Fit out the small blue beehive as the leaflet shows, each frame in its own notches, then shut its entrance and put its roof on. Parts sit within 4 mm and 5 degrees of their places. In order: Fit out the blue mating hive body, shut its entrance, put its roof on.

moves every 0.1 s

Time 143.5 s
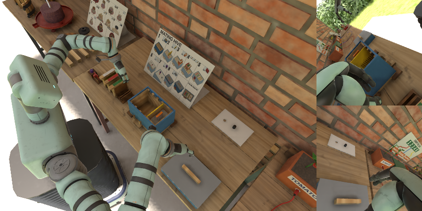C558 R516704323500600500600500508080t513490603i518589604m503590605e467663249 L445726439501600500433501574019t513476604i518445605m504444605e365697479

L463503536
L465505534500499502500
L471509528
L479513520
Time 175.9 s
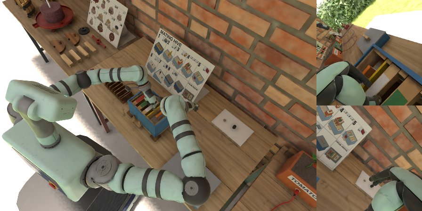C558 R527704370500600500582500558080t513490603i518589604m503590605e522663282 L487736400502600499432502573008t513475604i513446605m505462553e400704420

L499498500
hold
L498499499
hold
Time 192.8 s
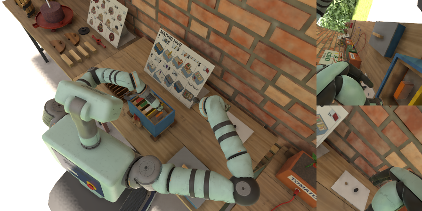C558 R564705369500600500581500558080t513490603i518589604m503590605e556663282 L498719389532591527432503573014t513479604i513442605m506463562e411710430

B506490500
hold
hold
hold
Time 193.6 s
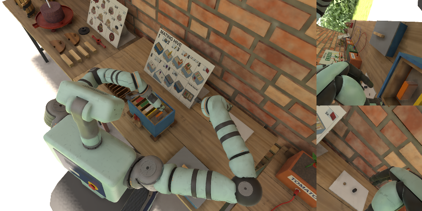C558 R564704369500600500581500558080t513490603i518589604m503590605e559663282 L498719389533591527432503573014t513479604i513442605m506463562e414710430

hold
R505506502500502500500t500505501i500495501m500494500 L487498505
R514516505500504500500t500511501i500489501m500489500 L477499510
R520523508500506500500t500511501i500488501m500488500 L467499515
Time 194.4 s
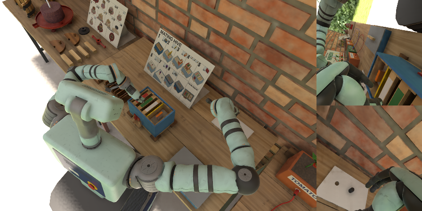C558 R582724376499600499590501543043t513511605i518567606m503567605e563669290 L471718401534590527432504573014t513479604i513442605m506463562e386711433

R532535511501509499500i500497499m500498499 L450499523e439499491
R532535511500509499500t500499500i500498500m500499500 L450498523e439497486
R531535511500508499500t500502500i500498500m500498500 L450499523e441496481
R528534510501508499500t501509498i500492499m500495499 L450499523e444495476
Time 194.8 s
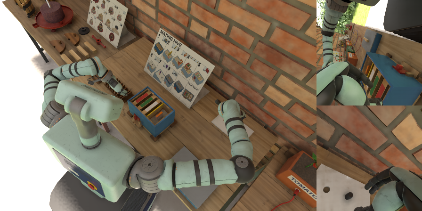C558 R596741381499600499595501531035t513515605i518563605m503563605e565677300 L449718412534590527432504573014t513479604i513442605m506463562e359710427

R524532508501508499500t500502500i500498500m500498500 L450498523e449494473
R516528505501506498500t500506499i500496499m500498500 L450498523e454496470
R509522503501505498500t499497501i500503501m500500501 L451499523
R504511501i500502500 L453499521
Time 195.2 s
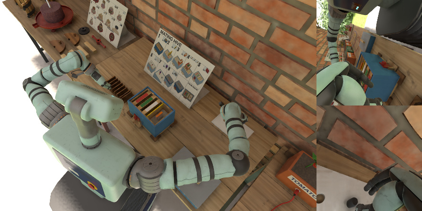C558 R603752384500600500597500522029t513519604i518560605m504561605e565685308 L427718422534590527432504573014t513479604i513442605m506463562e337709413

R501503500m500501500 L457499519
Rt500499500i500501500 L464498516500500501500
R500498499500500500500 L473499512
L485499506
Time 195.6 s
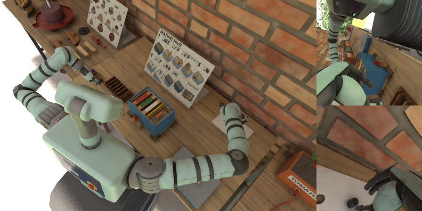C558 R603753384500600500598500522032t512517605i518562605m503562605e565685308 L413718428534590526432504573014t513479604i513442605m506463562e329710403

hold
L499499500
hold
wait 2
L500498498
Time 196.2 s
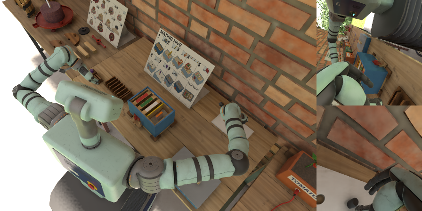C558 R603753384500600500598500522032t512517605i518562605m503562605e565685308 L413718428533591527432503573014t513479604i513442605m506463562e329710403

hold
hold
hold
R501506499
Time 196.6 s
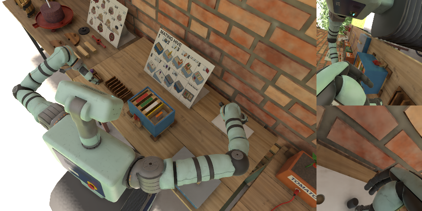C558 R603753384500600500598500522032t512517605i518562605m503562605e565685308 L413718428533591527432503573014t513479604i513442605m506463562e329710403

R501513499
R501515499
R500514499
R500513498
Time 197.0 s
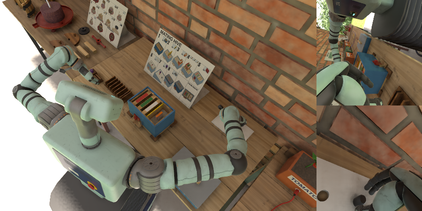C558 R603760384500600500598500522032t512517605i518562605m503562605e565689310 L413718428533591527432503573014t513479604i513442605m506463562e329710403

R499512499
R499507499
hold
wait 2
Rt500505501i501497501m500497501
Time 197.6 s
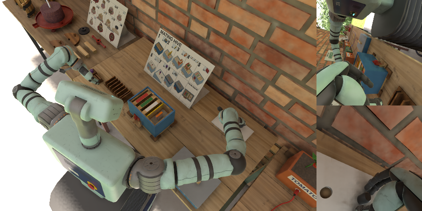C558 R603763384500600500598500522032t512517605i518562605m503562605e565691310 L413718428533591527432503573014t513479604i513442605m506463562e329710403

Rm499497501
Rt500506500
Rt501508499i500497500m500496500
Rt501508499i500497500m500496500
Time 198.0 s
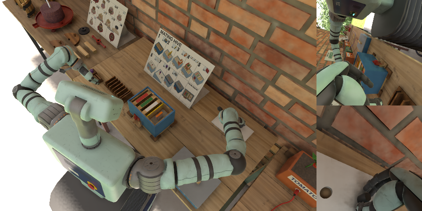C558 R603763384500600500598500522022t513524605i519559606m503558606e565691310 L413718428533591527432503573014t513479604i513442605m506463562e329710403

Rt501507499i500496500m500496500
Rt501507499i500496500m500496499
Rt501508499i500496500m500495499
Rt500509498i500495499m500495499
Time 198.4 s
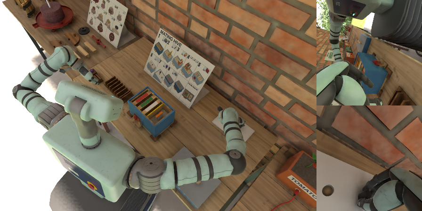C558 R603763384500600500598500522012t514530605i519556607m503553605e565691310 L413718428533591527432503573014t513479604i513442605m506463562e329710403

Rt499509497m500496499
Rt499509497m501495498
hold
R499497499m501496499
R497488500t499509497i499494499
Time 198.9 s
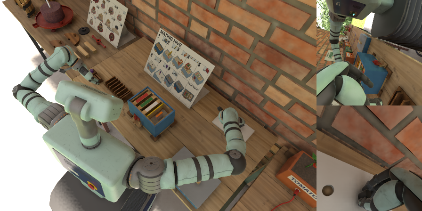C558 R603763384500600500598500522010t513531605i519556607m503552605e565691310 L413718428533591527432503573014t513479604i513442605m506463562e329710403

R493477500
R483470501
R474466503
R465466504 L499499499
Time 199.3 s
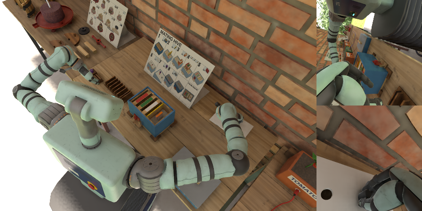C558 R597751385501600500598499522010t512531605i519556607m503552606e565684308 L413718428533591527432503573014t513479604i513442605m506463562e329710403

R460467505
R458469505
R457470505
R456470505
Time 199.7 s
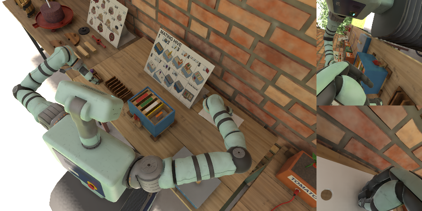C558 R578738387501600500598499522010t512531605i519555607m503552606e564676309 L413718428533591527432503573014t513479604i513442605m506463562e329710403

R456470505
R456470505
R456471505
R455473505
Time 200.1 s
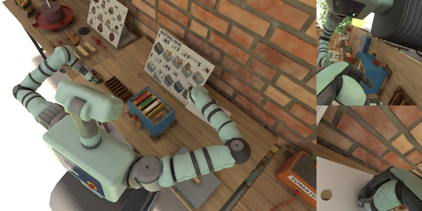C558 R559726389501600500598499522010t512531605i519555607m503552606e562669314 L413718428533591527432503573014t513479604i513442605m506463562e329710403

R453477506
R451481506
R450485506
R449490506
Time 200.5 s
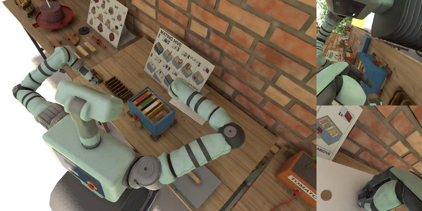C558 R538718392501600500598499522010t512531605i519555607m503552606e556662325 L413718428533591527432503573014t513479604i513442605m506463562e329710403

R448494506
R448496506e477490535
R449498506e473490535
R449499505
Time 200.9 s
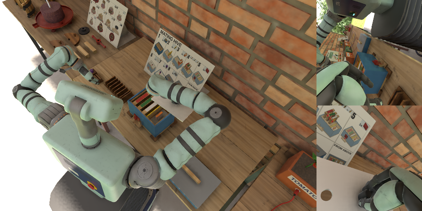C558 R515716395501600500598499522010t512531605i519555607m503552606e545657341 L413718428533591527432503573014t513479604i513442605m506463562e329710403

R449500505
R453502505e469498530
R458506504e469498526
R469511503e478507521
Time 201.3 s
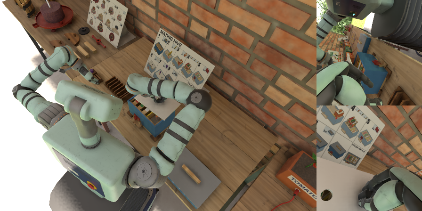C558 R493718398501600500598499522010t512531605i519555607m503552606e531655355 L413718428533591527432503573014t513479604i513442605m506463562e329710403

R481513501e487512515
R491509499e494508508
R498501499
hold
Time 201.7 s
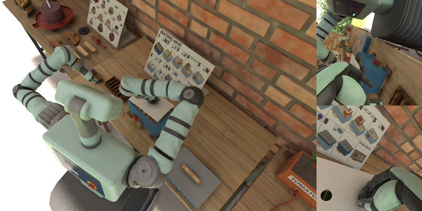C558 R488723398501600500598499522010t512531605i519555607m503552606e527658359 L413718428533591527432503573014t513479604i513442605m506463562e329710403

hold
hold
hold
R501499499
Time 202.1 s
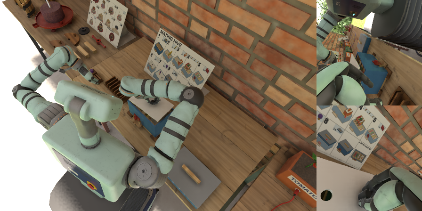C558 R488723398501600500598500522010t512531605i519555607m503552606e527658359 L413718428533591527432503573014t513479604i513442605m506463562e329710403

R502499499
hold
hold
hold
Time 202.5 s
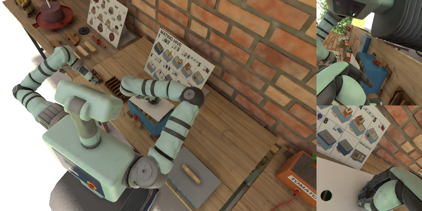C558 R488723398501600500598500522010t512531605i519555607m503552606e527658359 L413718428533591527432503573014t513479604i513442605m506463562e329710403

R498501497499503498500
R496503496497506497500
R496504496497507497500
R497504497498505497500e488499506
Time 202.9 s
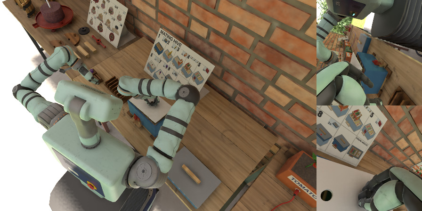C558 R487725397505600496599496514010t512531605i519555607m503552606e523659361 L413718428533591527432503573014t513479604i513442605m506463562e329710403

R499504498499502498500e492499504
R501504499e495499502
R502502501
R502501503501500500500
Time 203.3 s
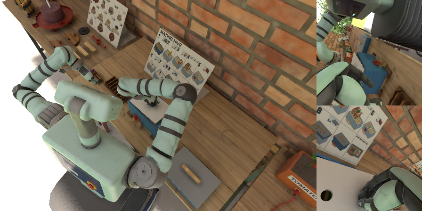C558 R487727398506600495599495513010t512531605i519555607m503552606e521658362 L413718428533591527432503573014t513479604i513442605m506463562e329710403

R500501503503500499500
R498503501504500499500
R498503499504500500500
R499504499504500502500t500508498
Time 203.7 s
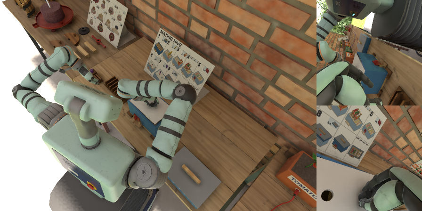C558 R487729398506600500599494512010t511531604i519555607m503553606e520659363 L413718428533591527432503573014t513479604i513442605m506463562e329710403

R500505499504500503500t500508498
R500504498504500503500t501509498
hold
hold
Rm500496499
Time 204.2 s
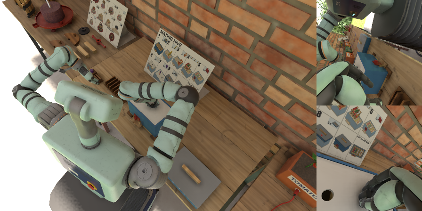C558 R487731398503600504599496512010t511532605i519556607m503553606e523661363 L413718428533591527432503573014t513479604i513442605m506463562e329710403

hold
R500500499t500504499i500495499m500497499 L500499500t500504500i500497500
Rt500501500i500498500m500499500 L497502506499497500500t500507500i500493500
Rt500499500i500501500m501500500 L493505513497493501500
Rt500499500i500501500m500501500 L490507520495490502500
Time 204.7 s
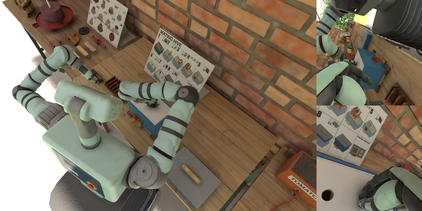C558 R487731398503600504599496512013t511530605i519557607m503554607e523662363 L410720433530592526427505568023t513485604i513436605m506463562e328710402

Rt500498500i500502500m500502500 L489509525495487503500
Rt500498500i500503500m500503500 L488511528494485504500e501502501
Rt500493499i499504499m500506499 L486512530494485504500
Rt501488499i499506498m501510498 L486512531494485503500
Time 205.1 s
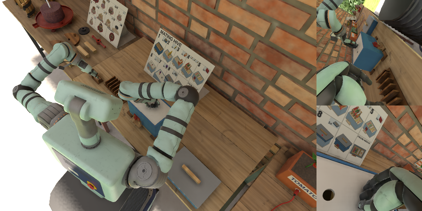C558 R487731398503600504599497512021t511526605i519560607m503559606e523662363 L404726446521595522414507550024t513486604i513435605m506463562e329710403

Ri499503499m500507499 L486512531494484503500
Rt501494500i499500499m500501500 L486512531494484504500
Rt501498500m500497500 L486512532494484504500
L485512532494484504500
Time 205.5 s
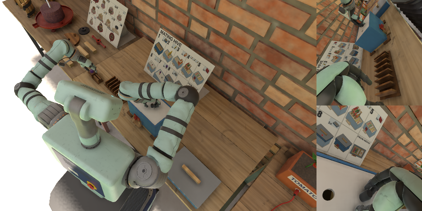C558 R487731398503600504599497512031t512518604i517562605m503562605e523662363 L397733461511598515404507527024t513486604i513435605m506463562e330709405

R500497499i500499500 L485512532494484504500
R500488498 L486513532494484504500
R500479497 L487513531494484504500
R503476495500503500500 L487514528494485504500
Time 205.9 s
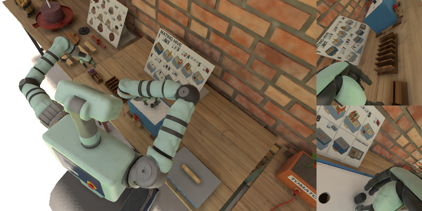C558 R487725398503600504599496511030t513518604i518561605m503561605e523658361 L390740475503600505400503503024t513486604i513435605m506463562e335708410

R507477492500507500500 L489515524495487503500
R515483485500512501500 L493516517496489503500
R522489479500516501500 L497514509498491502500
R527493476500518500500e521501486 L499507503499495501500
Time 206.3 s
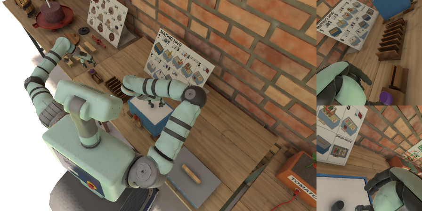C558 R494719391503600504600498492030t513518604i518561605m503561605e528653356 L387747482500600499401500488024t513486604i513435605m506463562e339710414

R529496474500519500500
R529498474500519500500
R529499474499519500500e520496479
R528499474499518500500
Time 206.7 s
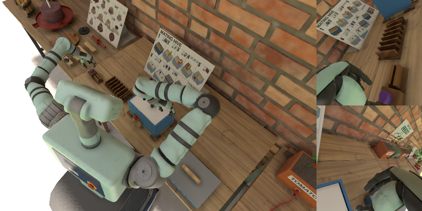C558 R507718380503600504593498464030t513518604i518561605m503561605e538653347 L387747482500600499401500487024t513486604i513435605m506463562e339710414

R528499474500518500500 L500498499
R529499474500519500500
R530499474499519500500
R529499474499519501500
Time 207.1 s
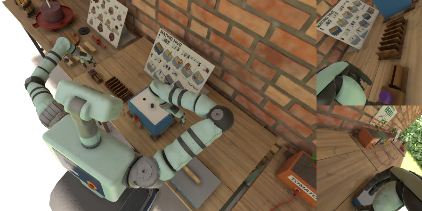C558 R520718369503600503579499439030t513518604i518561605m503561605e548654335 L387747482500600499401500487024t513486604i513435605m506463562e339710414

R529499474500519500500
R529499474500519500500
R528498474500518500500
R527499475499517500500
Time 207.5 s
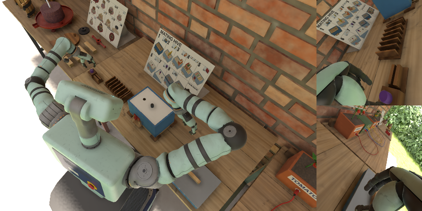C558 R533718358503600502559500419030t513518604i518561605m503561605e555655320 L387747482500600499401500487024t513486604i513435605m506463562e339710414

R525499477499516500500
R521499481500514500500
R516499485500510500500
R508499491500505500500
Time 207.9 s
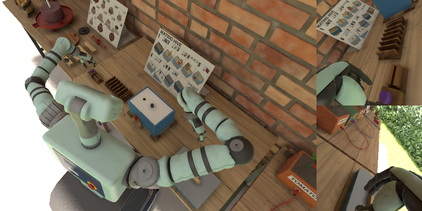C558 R541718351502600501543500410030t513518604i518561605m503561605e558656309 L387747482500600499401500487024t513486604i513435605m506463562e339710414

hold
hold
hold
hold
hold
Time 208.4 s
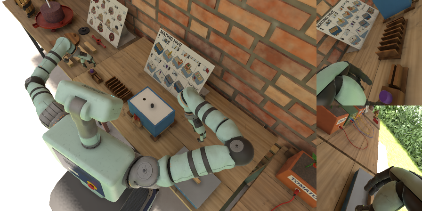C558 R541718351503600501542500409030t513518604i518561605m503561605e558656308 L387747482500600499401500487024t513486604i513435605m506463562e339710414

L501497498
hold
hold
hold
L500505498501499500500
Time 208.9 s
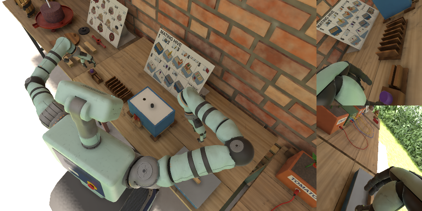C558 R541718351503600501542500409030t513518604i518561605m503561605e558656308 L387747482500600499401500487024t513486604i513435605m506463562e339710414

L500512497
L500514497501500499500
L500513498
L500512499
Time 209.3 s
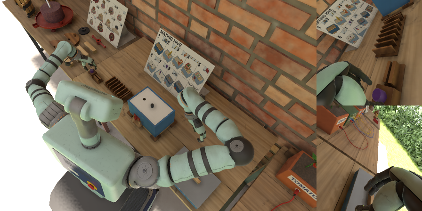C558 R541718351503600501542500409030t513518604i518561605m503561605e558656308 L387753481501600500401501487024t513486604i513435605m506463562e339714413

L500511499
L500505498
L500500498
hold
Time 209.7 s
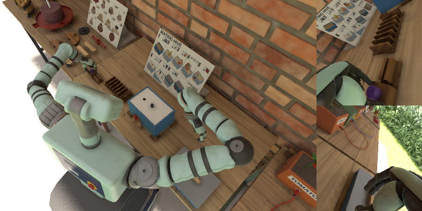C558 R541718351503600502542500409030t513518604i518561605m503561605e558656308 L387757481501600500401501487024t513486604i513435605m506463562e340716412

Li500501500
Lt500497500i500503500
Lt500495500i500505500
Li500505500
Lt500496500i500505500
Lt500497500i500505500
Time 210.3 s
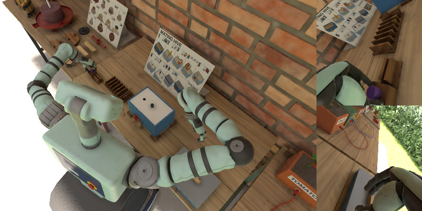C558 R541718351503600501542500409030t513518604i518561605m503561605e558656308 L387756481501600500401501487018t513482604i513440605m506463562e340716412

Lt500497500i500505500
Lt500497501i500506500
Lt500497501i500506500
Lt499496500i500506500
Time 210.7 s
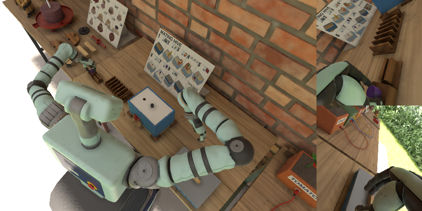C558 R541718351503600502542500409030t513518604i518561605m503561605e558656308 L387756481501600500401501487012t513479605i513445606m506463562e340716412

Lt500499499i500502499
Lt500494498i501506498
Lt501490498i502510497m500500497
L500497499t501488497i502511497
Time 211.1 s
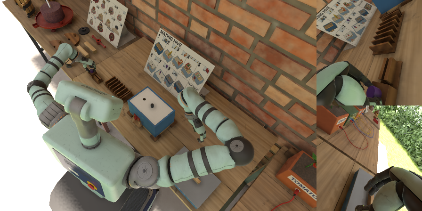C558 R541718351503600501542500409030t513518604i518561605m503561605e558656308 L387756481501600500401501487010t513478604i513447605m506463562e340716412

L500489499
L501479498i501511497m500500497
L502474497
L504473495m500500497
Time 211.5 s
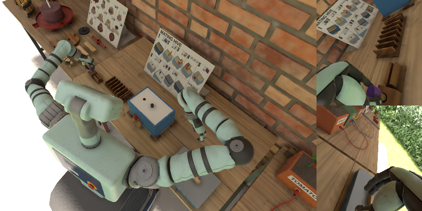C558 R541718351503600501542500409030t513518604i518561605m503561605e558656308 L387750481500600500401500487009t513477604i513447606m506463558e338712413

L513472488
L523473480500499500500m500500497
L531475473
L537477469500499500500
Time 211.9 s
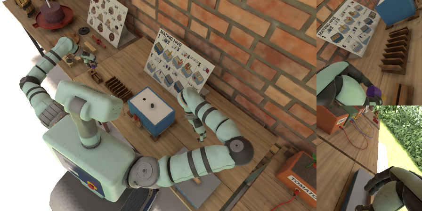C558 R541718351503600501542500409030t513518604i518561605m503561605e558656308 L397738473500600501401500486009t513477604i513447606m506463555e335706412

L539480467m500499498
L539482466499499499500e503494504
L539481466e505495506
L540481467500499499500e509493510
